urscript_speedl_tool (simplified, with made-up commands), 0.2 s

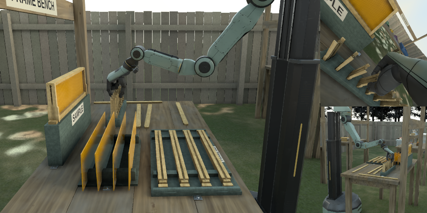R -235 326 1476, -1 97 24, -100 0 -4, 10, tips 19 36 149, 21 77 150, 8 53 81, -13 49 72. Base. Camera 440, 0 26 97, 100 0 0

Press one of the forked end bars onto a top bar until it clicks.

speedl(in_tool([-0.027, 0.000, -0.105, 0.00, 0.00, 0.00]), a=5)
rq_move(255)
set_thumb([0.000, 0.000, 0.000])
set_index([0.000, 0.000, 0.000])
set_middle([0.000, 0.000, -0.006])
set_ring([0.000, 0.000, -0.005])
set_base([0.000, 0.000, 0.00])
